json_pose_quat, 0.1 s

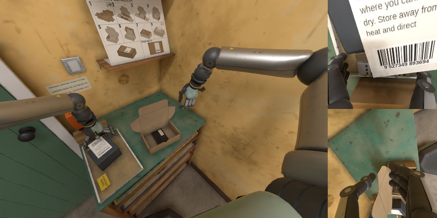R 618 -280 1050, 28 20 -94, -94 -12 -31, 30, tips 0 -25 145, 23 23 147, 0 23 147, -23 22 147. L 615 242 877, 2 -2 -100, -36 93 -3, 126, tips 0 87 138, 23 -84 140, 0 -85 140, -23 -85 140. Base. Head -16 41. Camera 137 -24 1466, 72 -21 -66, -28 -96 0
{"right": {"position": [0.618, -0.280, 1.050], "rotation": [0.170, -0.746, 0.642, -0.041], "gripper": 0.030, "thumb": [0.000, -0.025, 0.145], "index": [0.023, 0.023, 0.147], "middle": [0.000, 0.023, 0.147], "ring": [-0.023, 0.022, 0.147]}, "left": {"position": [0.615, 0.242, 0.877], "rotation": [0.005, -0.183, 0.983, -0.013], "gripper": 0.126, "thumb": [0.000, 0.087, 0.138], "index": [0.023, -0.084, 0.140], "middle": [0.000, -0.085, 0.140], "ring": [-0.023, -0.085, 0.140]}, "base": [0.000, 0.000, 0.000], "head": [-0.279, 0.714]}

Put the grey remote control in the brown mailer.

{"right": {"position": [0.618, -0.280, 1.049], "index": [0.023, 0.024, 0.147]}, "left": {"position": [0.615, 0.244, 0.877], "rotation": [0.004, -0.179, 0.984, -0.014]}}
